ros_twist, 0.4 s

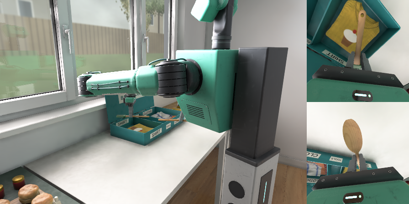R 390 -123 138, 16 19 -97, -75 66 0, 10. L 622 90 147, -1 0 -100, -75 66 1, 21. Base. Camera -470 733 543, 78 -58 -24, -60 -80 0

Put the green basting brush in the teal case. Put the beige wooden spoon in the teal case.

right_twist: {linear: {x: 0.057, y: -0.117, z: 0.002}, angular: {x: 0.00, y: 0.00, z: -0.37}}
right_gripper: {position: 0.000}
left_twist: {linear: {x: 0.049, y: -0.150, z: -0.002}, angular: {x: -0.01, y: 0.01, z: -0.46}}
left_gripper: {position: 0.012}
cmd_vel: {linear: {x: 0.000, y: 0.000}, angular: {z: 0.000}}
